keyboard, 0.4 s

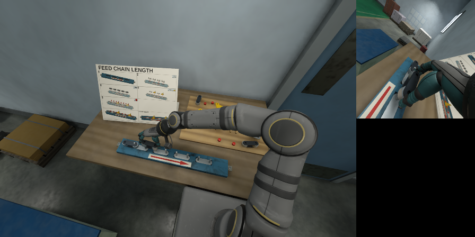R -127 572 327, -14 99 -8, -95 -11 29, 74, tips 13 -5 105, 20 83 106, 5 82 105. Base. Head 13 50. Camera 1504, 0 77 64, 100 0 0

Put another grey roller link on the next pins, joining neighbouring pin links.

> x16 thumb 0 6 2 index -1 -2 2 middle 0 -3 0
